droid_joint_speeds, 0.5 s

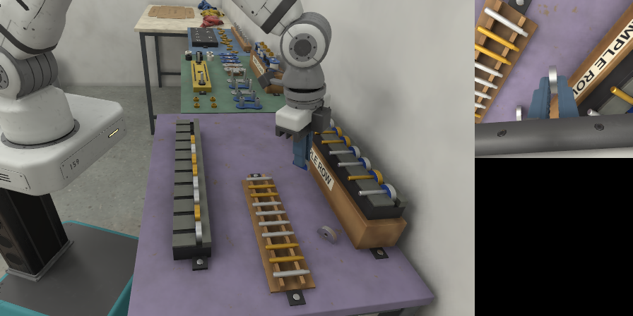R joints 1 35 90 5 46 23, 681 5 85, 16 6 -99, 45 89 13, 9. Torso joints 433. Camera 653 -493 404, -17 81 -57, 97 25 7

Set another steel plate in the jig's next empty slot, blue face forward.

[-0.25, -0.44, 0.69, -0.30, -0.18, 1.04, 1.00, 0.000]
